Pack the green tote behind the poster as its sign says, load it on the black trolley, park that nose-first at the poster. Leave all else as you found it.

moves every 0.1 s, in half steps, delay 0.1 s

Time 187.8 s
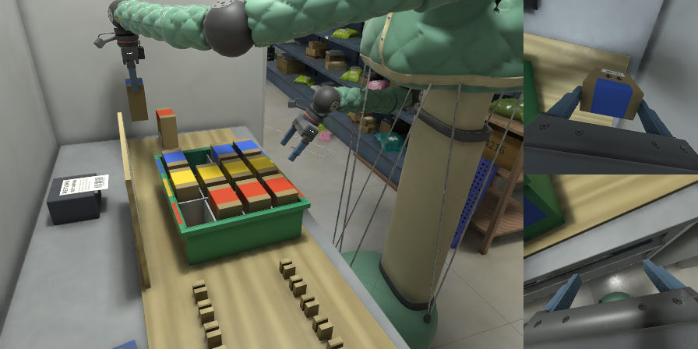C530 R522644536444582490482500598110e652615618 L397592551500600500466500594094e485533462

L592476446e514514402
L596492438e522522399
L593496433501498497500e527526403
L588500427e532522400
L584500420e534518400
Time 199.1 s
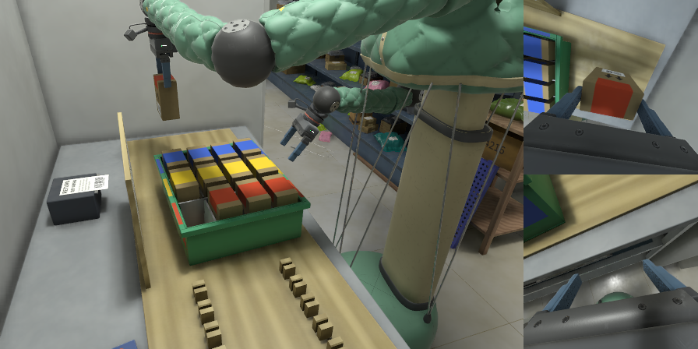C530 R522644536444582490482500598110e652615618 L427584527500600500460500592094e494538423

L538496388e546506402
L539496392e549504405
L539498392e552500408
L539498390e556498407
L539498392e558498413
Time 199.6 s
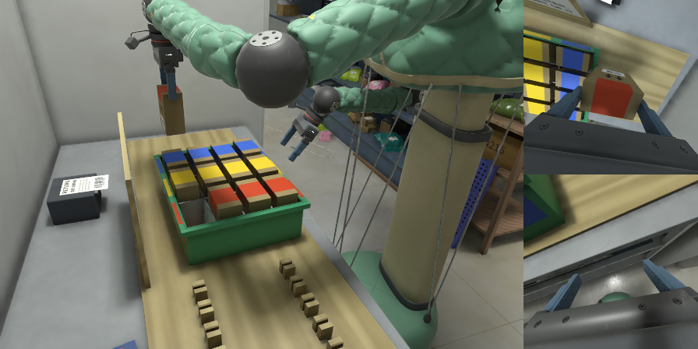C530 R522644536444582490482500598110e652615618 L437584499500600500460500592094e506538398

L537496394500502500500e560494417
L537496394e564492416
L537494396e564490423
L538496395e568490426
L537494396e569488430
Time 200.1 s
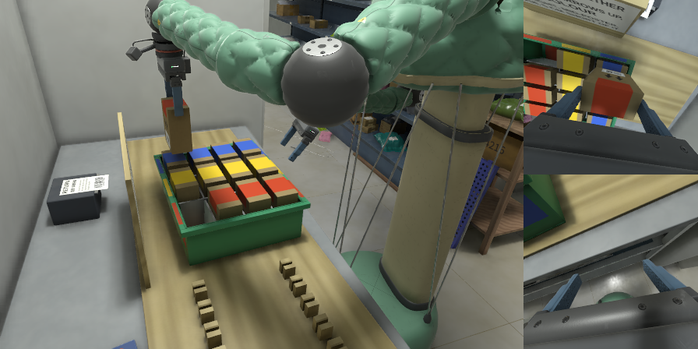C530 R522644535444582490482500598110e652615618 L447584471499600500461500592094e523536375

L538496398e571488433
L538496395e574482434
L537496396
L537494396
L537494396
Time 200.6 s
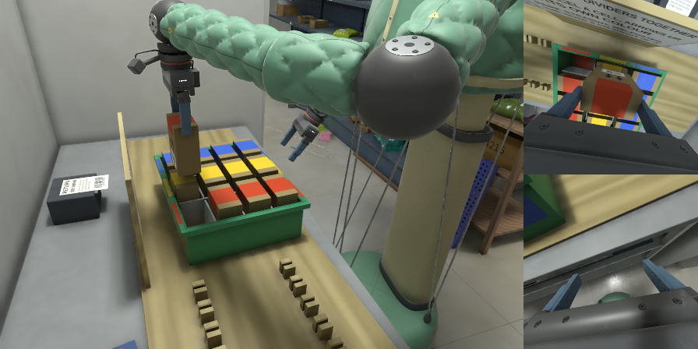C530 R522644535444582490482500598110e652616618 L457584441500600500461500592094e548531354

L537496396
L535498405e574478456
L529504421e560482467
L518514452e537494483
L508518483e514506496
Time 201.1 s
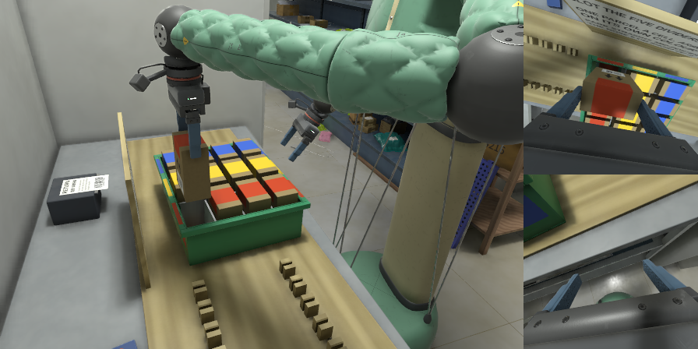C530 R523644535444582490482500598110e652616618 L465585420500600500461500592094e564527345

L503510498e502502499
hold
hold
hold
hold
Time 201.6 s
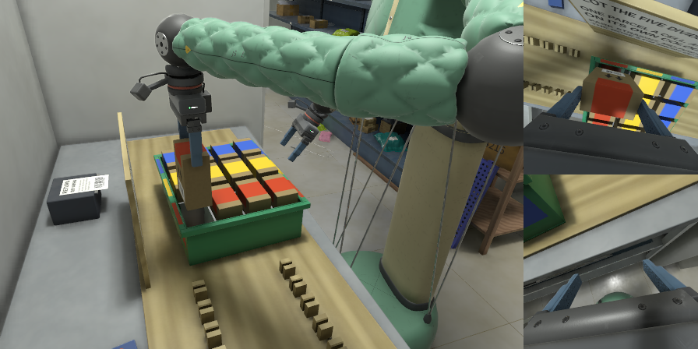C530 R522644535444582490482500598110e652616618 L465587418500600500461500592094e566527344

hold
L500494507
hold
hold
hold
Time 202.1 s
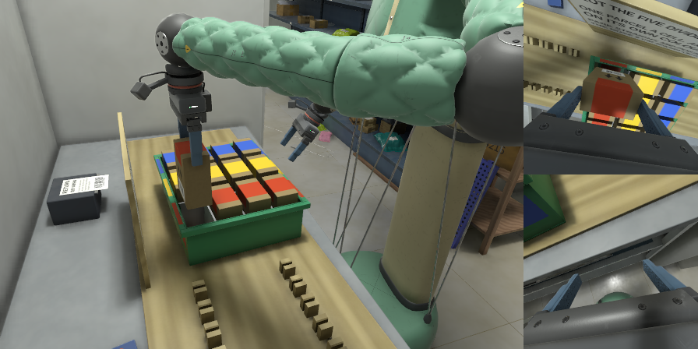C530 R522644535444582490482500598110e652616618 L465587419500600500461500592094e566527344

hold
L503512501
L501532502
L501560502
L501576502
L503588501
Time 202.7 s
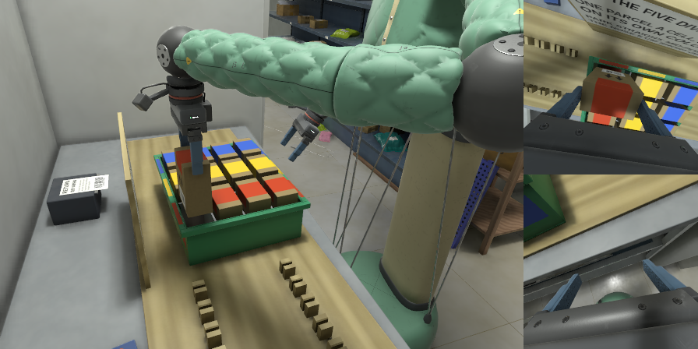C530 R522644535444582490482500598110e652616618 L465596419500600500461500592094e566532345

L502588503
L502576503e493526512
L502562503
L501544502
L501528502
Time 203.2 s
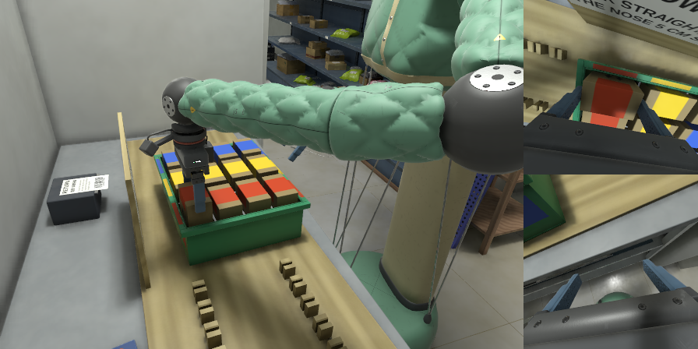C530 R522644535444582490482500598110e652615618 L465616419500600500461500592094e566538347

L501508502
hold
hold
hold
R489488498499498498460 L502496503500500500510
R473474492496498498460 L502494503500500500507
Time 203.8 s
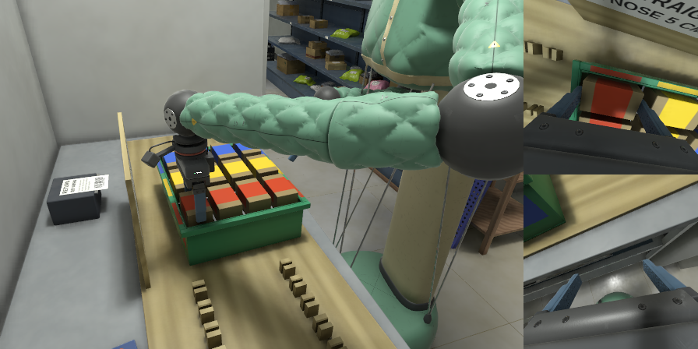C530 R522644535444582490482500598110e651616618 L465621419500600500461500592094e565540348

R448452484495496496460 L501482502
R430438477495494496460 L503466501
R419428472494492494460 L514450500501500504500
R416424472493492493460 L528442498501498512500
R418426471491492494460 L552458494500498522500
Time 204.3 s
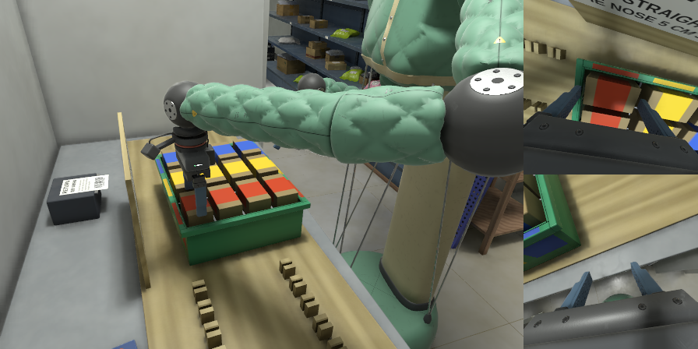C530 R506630529448584483477505597056e628627607 L466613418498600500461499592101e570536345

R415428470492492496478e364534444 L572480493499496532460
R413434464492492496500 L584492492500496536460
R409440457492490496500 L585494491501496538460
R406456449491490494500 L582496493503496537463
R402470443491492494500 L583496491503496537500
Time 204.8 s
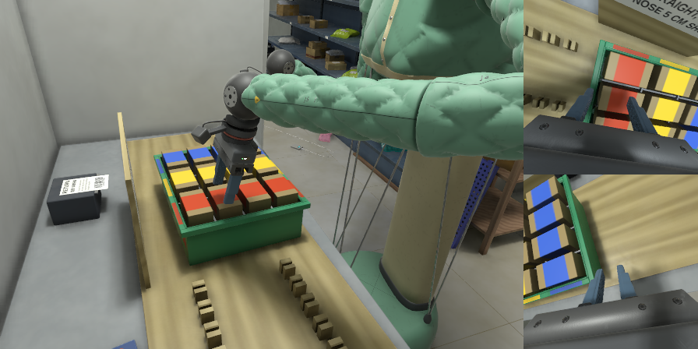C530 R486615521453585475471512595023e602632596 L483609416473596499460489591061e591531337

R406484438491492494500 L575496493502496535500
R406494435492492496500 L570500494502498532500
R411502435491492497500 L549510498503498522500
R419506436491494497500 L526518499
R435506449493494497500 L508514502499500503500
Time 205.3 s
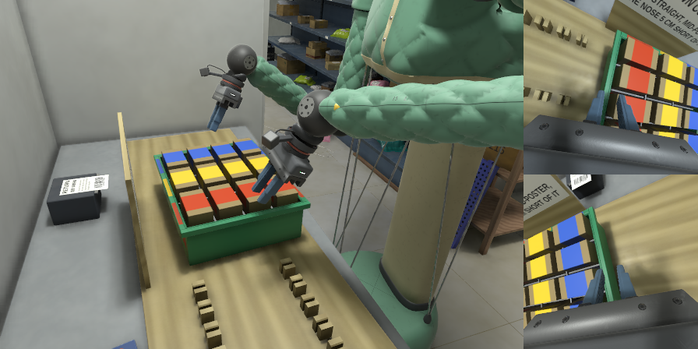C530 R461611504460585465465521591023e575631579 L500610414447585500462476589024e615521333

R456502467
R481500486498498501500
R498498497
hold
hold
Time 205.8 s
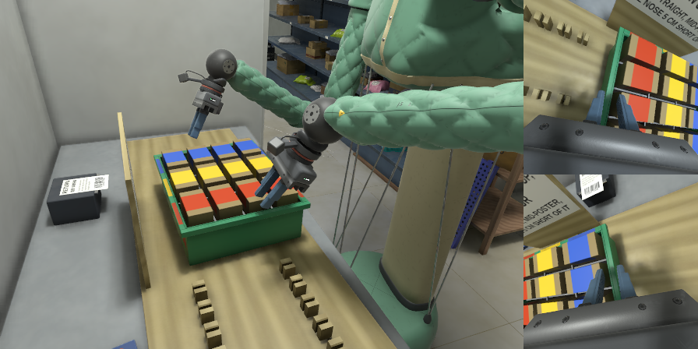C530 R451613495462584461462524589023e566629573 L501613414446584500462476589024e616522333

L501498502
hold
R501498504 L498500501
R499498506
hold
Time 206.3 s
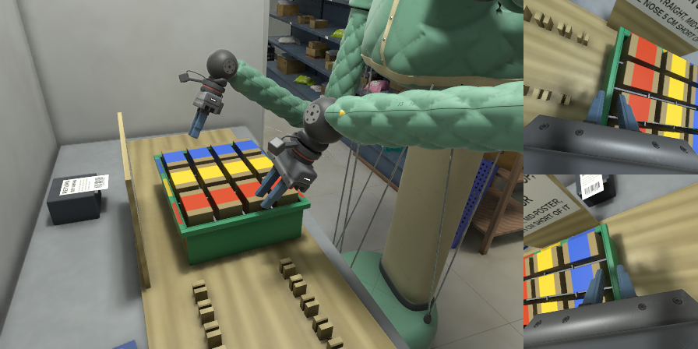C530 R451613495462584461462524589023e566629573 L501613414446584500462476589024e616522333

hold
hold
hold
hold
R502498503 Le505516504
hold
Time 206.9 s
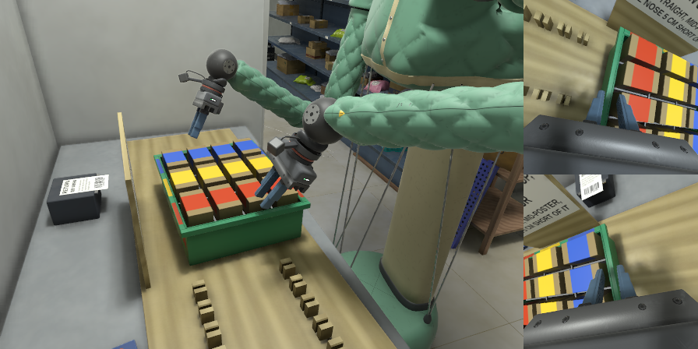C530 R451613496462584461462524589023e566629574 L501613414446584500462476589024e616522333

Le511522505
Le511522505
Le511522505
Le511522505
Le509522506
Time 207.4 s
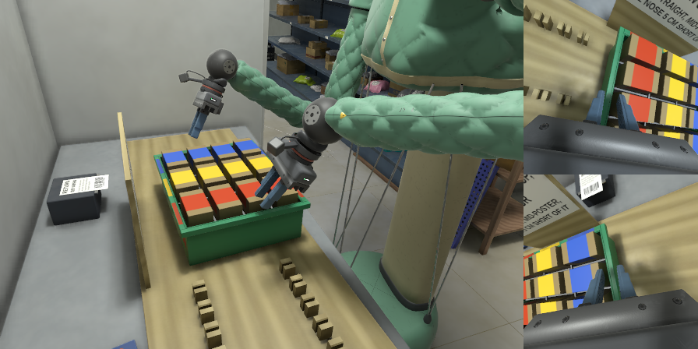C530 R451613496462584461462524589023e566629574 L501613414446584500462476589024e619527334

Le512526507
Le514528507
Le513528508
Le513528508
Le513528508
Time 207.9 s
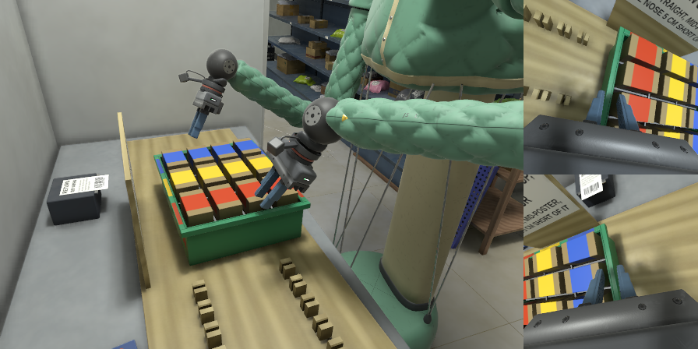C530 R451613496462584461462524589023e566629574 L501613414446584500462476589024e622532335

Le514532510
Le515534512
Le516536513
Le517538515
Le518542517
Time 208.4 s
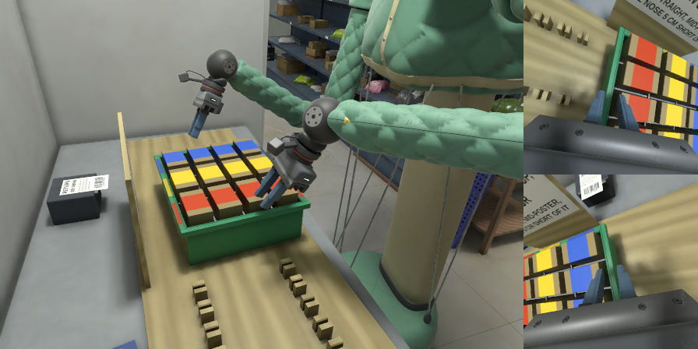C530 R451613496462584461462524589023e566629574 L501613414446584500462476589024e627539338

Le519544518
Le521546520
Le521550524
Le522554526
Le523556531
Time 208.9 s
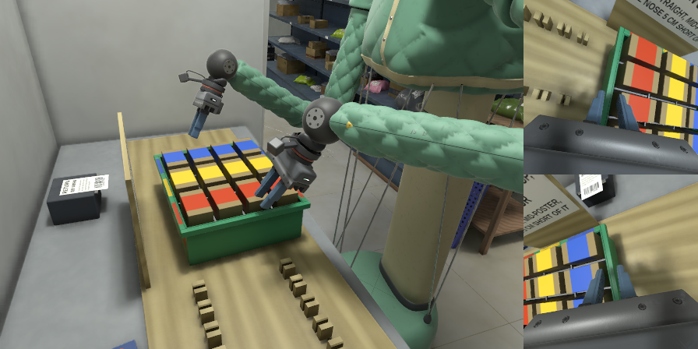C530 R451613496462584461462524589023e566629574 L501613414446584500462476589024e632550342

Le522560533
Le522560536
Le522566541
L499496503e523568545
Le521568549
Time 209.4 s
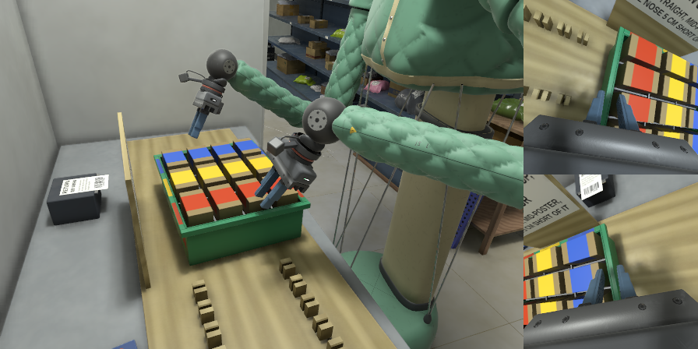C530 R451613496462584461462524589023e566629574 L501613414446584500462476589024e639564350

Le520568552
Le518568553
Le517570558
Le514568560
Le512570564
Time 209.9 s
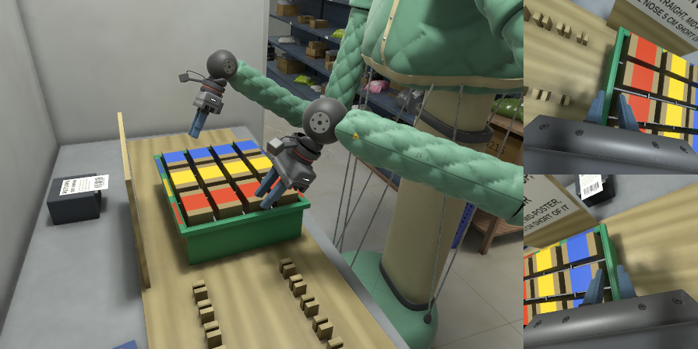C530 R451613496462584461462524589023e566629574 L501613414446584500462476589024e645581364

Le508568567
Le506566570
Le504564574
Le501564577
Le497562579
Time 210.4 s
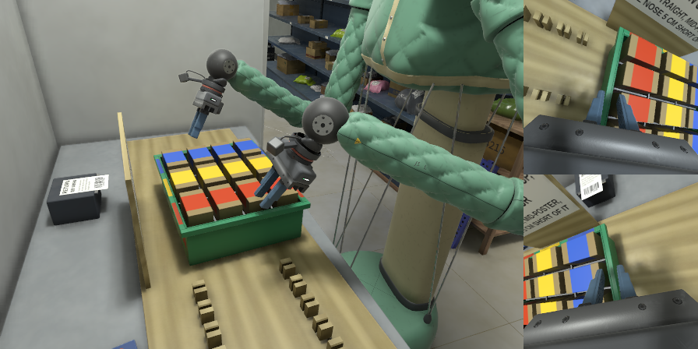C530 R451613496462584461462524589023e566629574 L501613414446584500462476589024e648598381

Le493558579
Le491556580
Le487552581
Le484550585
Le482546584
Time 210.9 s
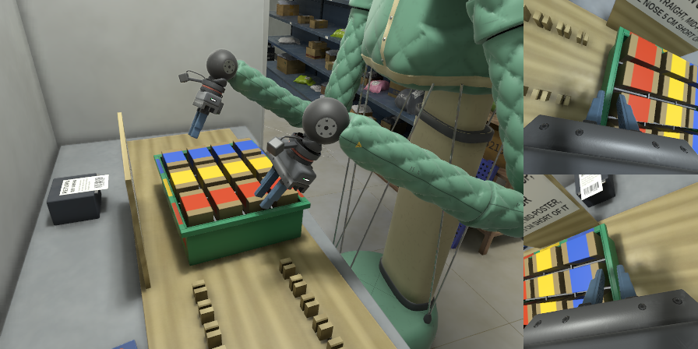C530 R451613496462584461462524589023e566629573 L501613414446584500462476589024e647613402

Le480540578
hold
Le491510518
hold
hold
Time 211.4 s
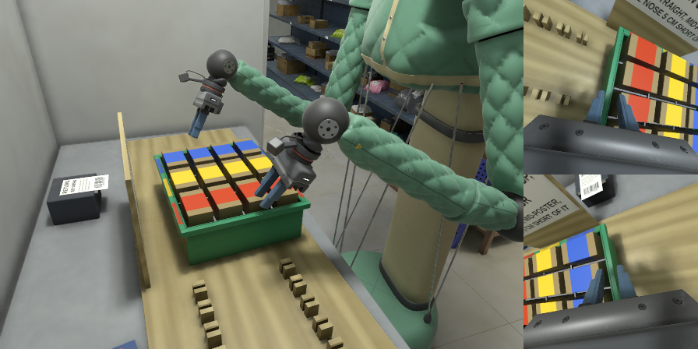C530 R451613496462584461462524589023e566629573 L501613414446584500462476589024e645620417

hold
R501500502 L502498503
R503512501 L503512501
R503526501 L503526501
R504534499499500498500 L504534499
